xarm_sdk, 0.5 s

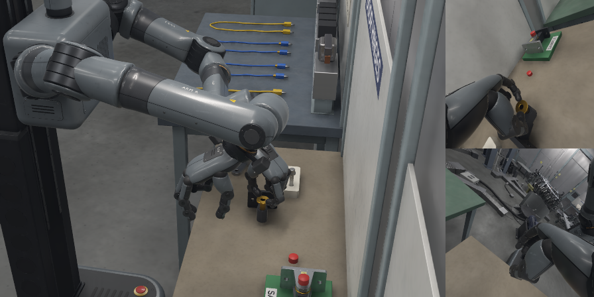R 508 -447 216, 1 0 -100, -99 -13 -1, 36, tips 17 21 123, 26 73 124, 6 73 125, -13 40 67. L 586 -185 62, -5 -2 -100, -86 50 3, 11, tips 17 -26 108, 25 -64 108, 6 -44 67, -13 -41 60. Base. Camera 728 -1374 946, -17 83 -53, 98 20 0
right.set_servo_cartesian([507.8, -446.8, 216.2, -179.7, 0.0, -82.6])
right.set_gripper_position(316)
right.move_thumb(17.0, 20.7, 123.4)
right.move_index(25.9, 72.9, 124.5)
right.move_middle(5.6, 73.0, 124.6)
right.move_ring(-13.1, 40.2, 66.7)
left.set_servo_cartesian([585.8, -185.5, 61.9, 178.1, -2.6, -120.0])
left.set_gripper_position(95)
left.move_thumb(17.0, -26.5, 107.8)
left.move_index(25.5, -63.6, 108.3)
left.move_middle(5.6, -43.9, 67.2)
left.move_ring(-13.4, -41.5, 60.0)
base.move(0.0, 0.0, 0.0)

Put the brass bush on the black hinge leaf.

right.set_servo_cartesian([507.8, -446.7, 216.3, -179.7, 0.0, -82.6])
right.set_gripper_position(319)
right.move_thumb(17.1, 20.0, 123.9)
right.move_index(25.7, 73.4, 125.2)
right.move_middle(5.6, 73.2, 124.7)
right.move_ring(-13.1, 40.2, 66.8)
left.set_servo_cartesian([585.7, -185.8, 42.5, 178.2, -2.6, -120.0])
left.set_gripper_position(68)
left.move_thumb(18.2, -28.0, 106.5)
left.move_index(25.8, -61.2, 107.3)
left.move_middle(5.6, -43.9, 67.1)
left.move_ring(-13.2, -41.0, 60.2)
